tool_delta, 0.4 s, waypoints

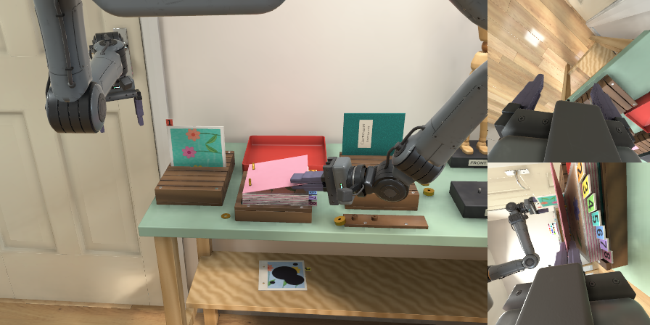R 102 509 972, -89 18 41, 19 98 -2, 5. L -351 452 1235, 0 100 0, 92 0 39, 94. Base. Camera 599, -2 43 90, 100 4 0

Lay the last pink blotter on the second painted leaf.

R500500500500500500511 L500500500
